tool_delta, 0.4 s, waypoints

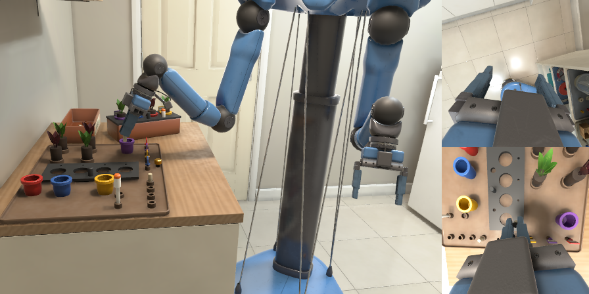R -281 363 1144, -40 90 -16, -37 1 93, 11. L 420 418 873, -9 93 -36, -97 0 25, 94. Base. Camera 495, 2 33 94, 100 -5 0

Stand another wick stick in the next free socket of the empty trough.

R536647503499500500498 L500500500 B500500500
